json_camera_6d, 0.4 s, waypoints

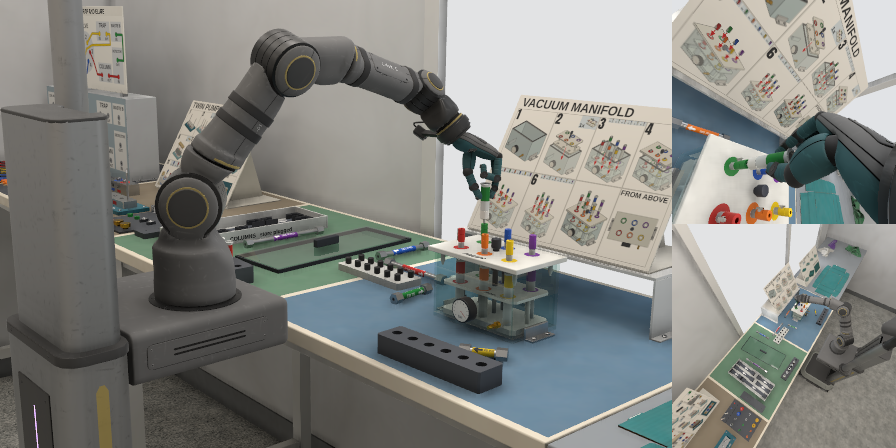R 272 -56 1653, 8 100 -1, 99 -8 13, 4, tips 13 27 104, 13 50 105, 6 37 53. Base. Camera 553, 0 -97 -23
{"arm": {"position": [0.272, -0.056, 1.653], "rotation": [-0.133, 0.017, 0.991, 0.988, -0.079, 0.134], "gripper": 0.004, "thumb": [0.013, 0.027, 0.104], "index": [0.013, 0.050, 0.105], "middle": [0.006, 0.037, 0.053]}, "base": [0.000, 0.000, 0.000]}

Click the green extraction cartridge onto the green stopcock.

{"arm": {"position": [0.272, -0.049, 1.655], "rotation": [-0.134, 0.017, 0.991, 0.988, -0.079, 0.135], "gripper": 0.000, "thumb": [0.014, 0.040, 0.100], "index": [0.015, 0.038, 0.101], "middle": [0.006, 0.037, 0.053]}, "base": [0.000, 0.000, 0.000]}
